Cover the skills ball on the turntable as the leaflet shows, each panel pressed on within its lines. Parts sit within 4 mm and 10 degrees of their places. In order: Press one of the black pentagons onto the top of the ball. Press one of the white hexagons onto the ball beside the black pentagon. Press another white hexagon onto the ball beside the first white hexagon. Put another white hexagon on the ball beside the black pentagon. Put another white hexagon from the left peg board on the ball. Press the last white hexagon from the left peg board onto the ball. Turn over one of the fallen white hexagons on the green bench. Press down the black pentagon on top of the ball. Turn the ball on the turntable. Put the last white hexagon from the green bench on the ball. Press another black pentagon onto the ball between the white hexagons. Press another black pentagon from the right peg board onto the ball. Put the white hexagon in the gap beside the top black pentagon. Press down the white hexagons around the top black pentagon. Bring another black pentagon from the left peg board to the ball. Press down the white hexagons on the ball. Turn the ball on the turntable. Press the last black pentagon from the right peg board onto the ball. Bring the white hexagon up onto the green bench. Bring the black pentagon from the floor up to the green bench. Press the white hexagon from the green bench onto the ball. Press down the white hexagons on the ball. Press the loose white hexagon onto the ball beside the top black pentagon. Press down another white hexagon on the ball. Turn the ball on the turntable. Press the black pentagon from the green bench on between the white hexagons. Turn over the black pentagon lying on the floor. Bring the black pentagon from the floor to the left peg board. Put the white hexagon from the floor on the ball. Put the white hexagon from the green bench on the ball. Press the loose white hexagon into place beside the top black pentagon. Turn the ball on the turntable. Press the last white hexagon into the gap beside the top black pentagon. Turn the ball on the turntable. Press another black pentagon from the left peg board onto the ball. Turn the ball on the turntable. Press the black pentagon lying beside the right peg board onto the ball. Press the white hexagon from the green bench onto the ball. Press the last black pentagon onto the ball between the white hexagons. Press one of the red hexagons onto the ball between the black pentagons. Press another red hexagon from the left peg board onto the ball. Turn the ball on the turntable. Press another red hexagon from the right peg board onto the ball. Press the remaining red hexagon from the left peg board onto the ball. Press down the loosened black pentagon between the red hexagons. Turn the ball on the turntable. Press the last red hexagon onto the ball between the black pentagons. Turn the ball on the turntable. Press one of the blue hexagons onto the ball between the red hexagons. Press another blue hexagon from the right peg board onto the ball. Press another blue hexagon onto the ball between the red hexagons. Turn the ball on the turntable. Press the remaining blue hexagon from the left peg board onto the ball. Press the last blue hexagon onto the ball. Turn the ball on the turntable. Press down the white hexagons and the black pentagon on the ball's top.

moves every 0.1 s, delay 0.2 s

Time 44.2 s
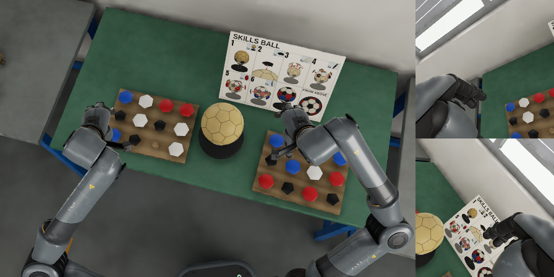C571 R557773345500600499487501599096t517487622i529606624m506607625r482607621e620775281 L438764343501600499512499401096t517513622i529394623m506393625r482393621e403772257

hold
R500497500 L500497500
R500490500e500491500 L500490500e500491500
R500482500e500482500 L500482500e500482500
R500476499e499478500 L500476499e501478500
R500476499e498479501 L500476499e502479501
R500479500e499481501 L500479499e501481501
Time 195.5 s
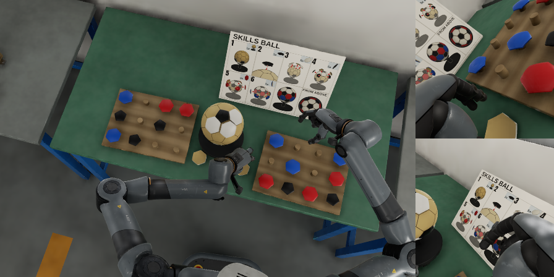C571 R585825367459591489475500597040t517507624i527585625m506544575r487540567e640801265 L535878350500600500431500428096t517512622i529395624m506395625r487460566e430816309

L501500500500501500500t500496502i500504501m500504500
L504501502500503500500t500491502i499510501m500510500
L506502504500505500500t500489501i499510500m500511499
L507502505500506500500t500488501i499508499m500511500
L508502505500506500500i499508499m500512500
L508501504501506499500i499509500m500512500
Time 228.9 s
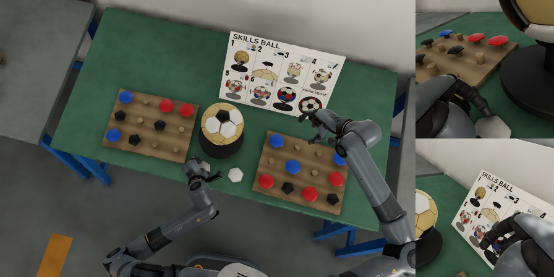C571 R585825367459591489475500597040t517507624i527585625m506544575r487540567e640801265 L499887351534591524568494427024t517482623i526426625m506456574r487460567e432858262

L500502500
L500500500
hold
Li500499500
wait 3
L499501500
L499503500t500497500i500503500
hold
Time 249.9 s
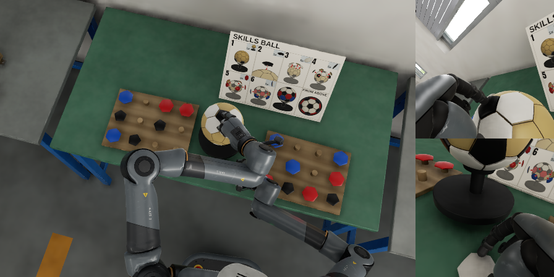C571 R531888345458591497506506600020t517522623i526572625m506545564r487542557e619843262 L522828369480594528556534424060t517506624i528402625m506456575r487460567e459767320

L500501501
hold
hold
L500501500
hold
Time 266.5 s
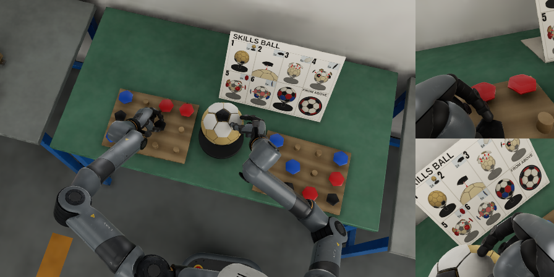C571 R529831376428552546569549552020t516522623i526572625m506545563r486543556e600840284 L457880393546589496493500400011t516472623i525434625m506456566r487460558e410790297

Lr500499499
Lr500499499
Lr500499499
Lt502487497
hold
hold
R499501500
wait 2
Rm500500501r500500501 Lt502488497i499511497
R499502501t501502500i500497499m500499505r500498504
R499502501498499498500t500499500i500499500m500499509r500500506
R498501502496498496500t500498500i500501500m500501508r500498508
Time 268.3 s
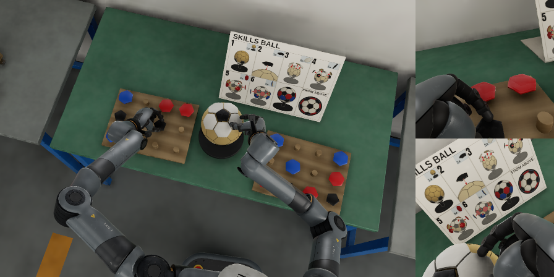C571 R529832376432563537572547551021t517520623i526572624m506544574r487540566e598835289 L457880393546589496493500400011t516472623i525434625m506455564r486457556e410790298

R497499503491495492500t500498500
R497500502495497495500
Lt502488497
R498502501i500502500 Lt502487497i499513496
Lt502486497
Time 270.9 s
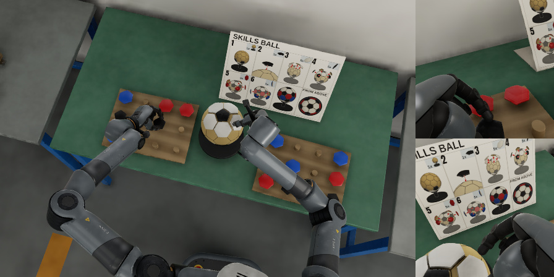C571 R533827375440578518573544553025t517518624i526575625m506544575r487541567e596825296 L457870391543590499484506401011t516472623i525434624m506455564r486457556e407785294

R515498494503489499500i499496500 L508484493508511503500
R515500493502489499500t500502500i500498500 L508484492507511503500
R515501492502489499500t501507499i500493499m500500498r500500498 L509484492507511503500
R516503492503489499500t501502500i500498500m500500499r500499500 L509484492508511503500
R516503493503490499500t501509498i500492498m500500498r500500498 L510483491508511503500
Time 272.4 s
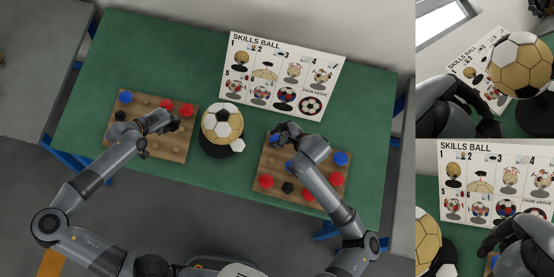C571 R559833361442581494531528591017t516523624i526570625m506544575r487540567e621832274 L473844378531593518429535440011t516472623i525434624m506455564r486457556e400781281

R516513489503489499500 L513487490508511503500
R516513490503489499500 L513488490508510503500
R515514490502490499500 L513488490507510503500
R515515489502490499500 L514489490507511503500
R515516489503489498500 L513490491508511503500
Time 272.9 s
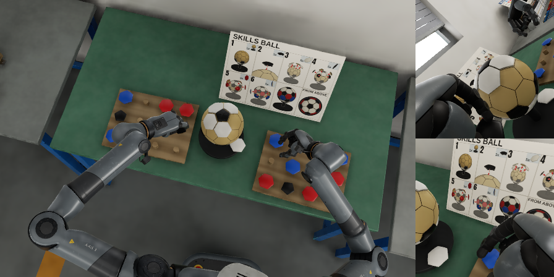C571 R568841355446583488513522597017t516523624i526570625m506544575r487540567e627834263 L480837373530592526416538461011t516472623i525434624m506455564r486457556e399780279

R514516489503489498500 L514490491508511503500
R513515490502490499500 L513491492507511503500e502497503
R512515490502490499500 L513492492507511504500
R511516490503489499500 L512492492508511504500
R511516490503489499500 L512494492508511503500
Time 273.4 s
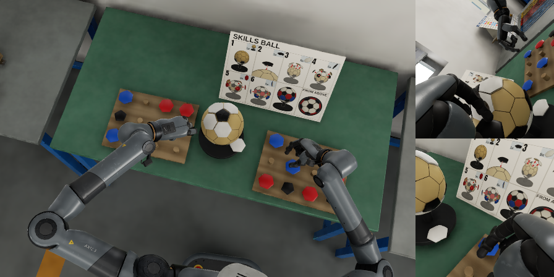C571 R576849349451585482493517598017t516523624i526570625m506544575r487540567e630835254 L488831368530589533408537485011t516472623i525434624m506455564r486457556e400779280

R510516490502490499500 L512495493507511503500
R509516490502490499500 L512496494507511503500
R507516491503489499500 L511496495508511503500
R506515491503489498500 L510498495508511503500
R505515491502490498500 L510499496508511503500
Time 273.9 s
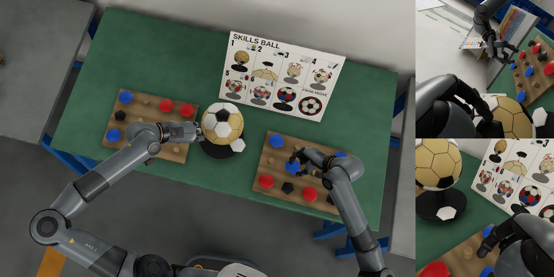C571 R582858343457587477474513596017t516523624i526570625m506544575r487540567e632836247 L494828364532586540405531510011t516472623i525434624m506455564r486457556e400780282

R505515491502490499500 L509500497507510503500
R503515492503489499500 L508501498507510503500
R502514493503489499500 L508502498507510503500
R500513493502490499500 L507503499507509503500
R499512494502492499500 L506504500506508503500
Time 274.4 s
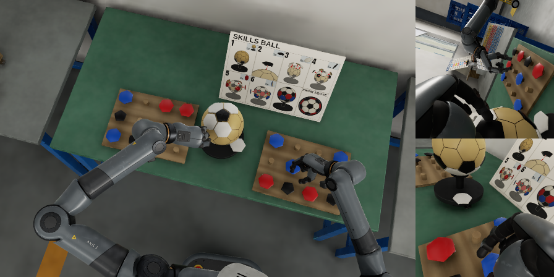C571 R584867339464590474455508589017t516523624i526570625m506544575r487540567e632837244 L499828362536581546408522533011t516472623i525434624m506455564r486457556e402783285

R498511494501494499500 L505505501505507502500
R498510495501496499500 L505506501504505501500
R498508496 L503506501502503501500
R498505498500499500500 L502505501501502501500
R498502499 L502503501
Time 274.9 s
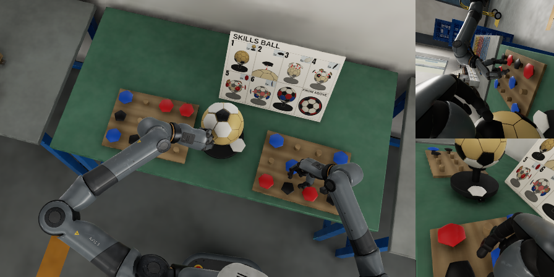C571 R584873335469591472445506583017t516523624i526570625m506544575r487540567e631838243 L503830363539578549413515547011t516472623i525434624m506455564r486457556e403786289

hold
hold
hold
Re508489500
Re517474502
Re521465504
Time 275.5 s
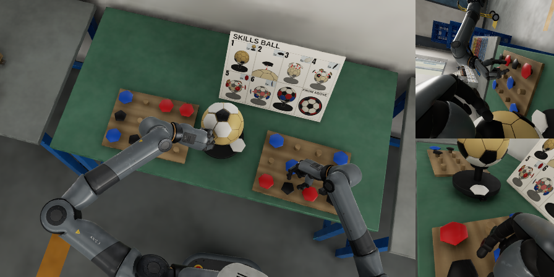C571 R583874335469591472444507583017t516523624i526570625m506544575r487540567e631838242 L503831363540578549413514548011t516472623i525434624m506455564r486457556e404787290

R500499500e519464505
R500499500e516465506
Re513465507
Re510466508
Re507469509
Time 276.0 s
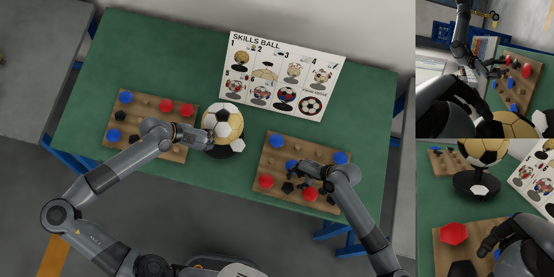C571 R583874335469591472444507583017t516523624i526570625m506544575r487540567e640821245 L503832363540578549413514548011t516472623i525434624m506455564r486457556e404787290

Re505472508
hold
hold
Re501496500
hold
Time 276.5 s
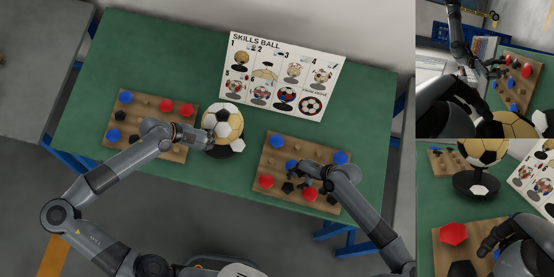C571 R583874335469591472444507583017t516523624i526570625m506544575r487540567e644806249 L503831363540578549413514548011t516472623i525434624m506455564r486457556e404787290

hold
R497502498502499500500 L502504501497498501500
R493505494503499500500 L504509501494496502500
R492507493 L505511501494496502500
R493507494502500500500 L505509502495497501500e505499507
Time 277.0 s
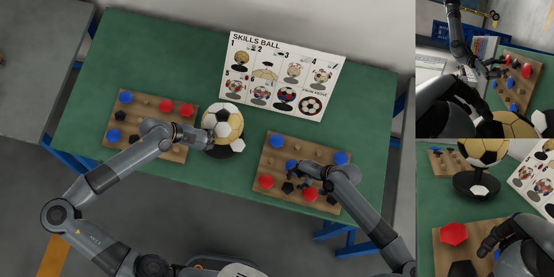C571 R583874335469591473444506583017t516523624i526570625m506544575r487540567e644805249 L503832363538579548413515546011t516472623i525434624m506455564r486457556e404787290

R493506494502499500500 L504506503497498501500t501495499r500500501
R495506495502499500500 L503503503i499505499
R497506498 L502502502
R499505500 L501501502
R500505500
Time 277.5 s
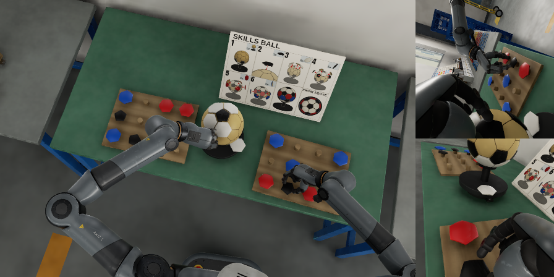C571 R579878331469592476443503582017t516523624i526570625m506544575r487540567e644806247 L506837364534584543410516541011t516473623i525434624m506455564r486457557e407787294

R500505500 L500501501m500500501
Lt501496499i500504499r500500501
hold
Lm500501501
Rt500502500i500498500
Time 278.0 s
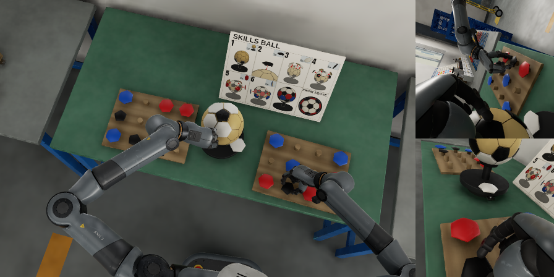C571 R579880331469592476443502582017t517523624i526570625m506544575r487540567e644808247 L506837365534583543410516541011t516472623i525434625m506455564r486457557e407788294

Rt501508499i499492498m500500499r500500499
Rt502515497i499485496m500500497r500500497
Rt502520495i499481494
Rm500500497r500500497
Rm500500497r500500497
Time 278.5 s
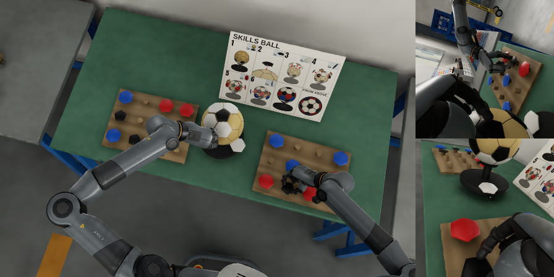C571 R579880331469592476443502582013t517526623i525567625m506544574r487540566e644808247 L506837365534583543410516541011t516473623i525434625m506456565r486457558e407788294

Rm500500497r500500497
Rm500500497r500500497
Rt502517495i499484495m500500497r500500497
hold
Rm500500497r500501497
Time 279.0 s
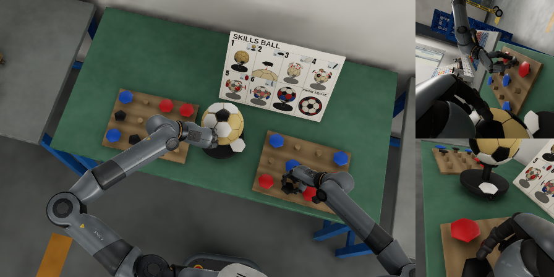C571 R579880331469592476443502582013t516526623i525566625m506544569r487540561e644808247 L506837365534583543410516541011t516472623i525434625m506456565r486457558e407788294

hold
Rt502515496i499485495m500500497
Rm500501498r500501499
hold
Rr500501499
L501501501
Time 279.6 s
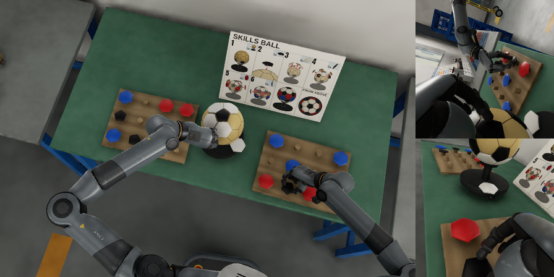C571 R579880331469592476443502582013t516527623i525567625m506545564r487542557e644808247 L506837365534583543410516541011t516472623i525434625m506456565r486457558e407788294

hold
Lt501495499i499505499
Lm500499499
Lt501493498i499506498r500500499
Lt501492498i499507498
Lt502491498i500508498m500500499
Lt502492498m500501500
L501501502t501496499i500503499m500501504r500501504
Lt501501500i500499500m500501509r500500506
L502502502t501503500i500497500m500499508r500502509
L502502503t501504501m500499506
Li500497501m500500504
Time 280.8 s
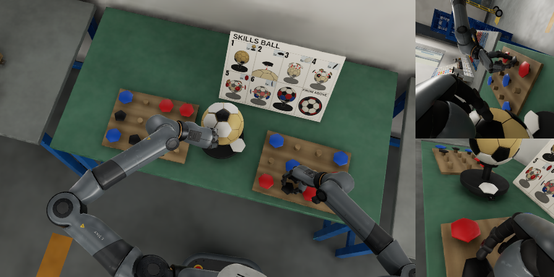C571 R579880331469592476443502582013t516527623i525567625m506545564r486543556e644808247 L506837365534583543410516541011t516473623i525434624m506456570r487458561e407788295

Li500496501m500501502
L502502503
Li500496501
Lt499501500
Li500495502
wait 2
Li500494501
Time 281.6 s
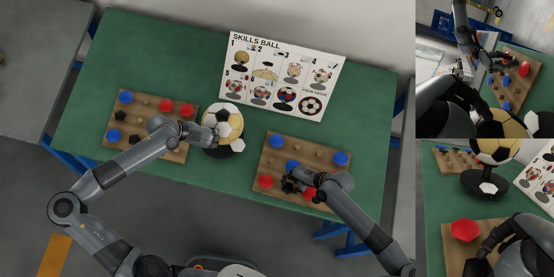C571 R578880331469592476443502582013t515527623i525567625m506545564r486543556e644808247 L506837365534584543410516541014t517476624i525433625m506456575r487460566e407788295

L501502502
hold
L501501501
hold
hold
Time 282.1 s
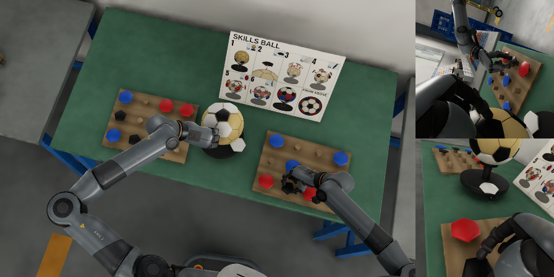C571 R578880331469592476443502582013t516527623i525567625m506545564r486543556e644808247 L506837365534583543410516541016t517476624i526431625m506456575r487460566e407788295

Lt500499500i500499500
Li500501499
hold
Li500502499
Li500503500
Lt500494499i499506499
Lt501487497i499512497m500500497r500500497
L500500501t502481495i499518495
Lt501486496i499513496m500500497r500500497
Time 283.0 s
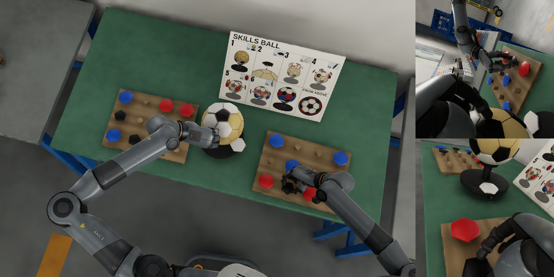C571 R579880331469592476443502582013t516527623i525567625m506545564r486543556e644808247 L506837365534583543410515541015t517475624i526430625m506456575r487460566e407788295

Lt500491498i499508498m500500497r500500497
L500500500t500492498m500500497r500500497
Lt500495499i499506499m500500497r500500497
Lt500497499i500503499m500500497r500500497
Lt500498500i500502500m500500497r500499498
Lt500499500i500501500m500500499
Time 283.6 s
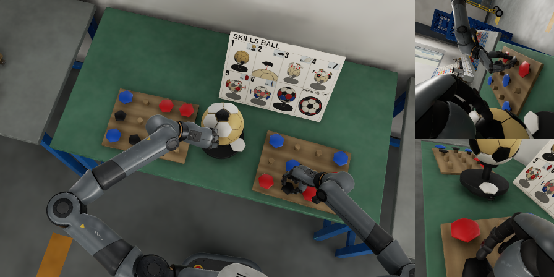C571 R579880331469592476443502582013t516527623i525567625m506545564r486543556e644808247 L506837365534583543410516541010t517471623i525433624m506456569r487460561e407788294

Lt500501500i500501500m500500501r500499501
Li500499500m500500503r500500503
Lm500500503
Lt500501500i500501500m500500503r500501503
Li500501500m500500503r500501503
Lt500502500
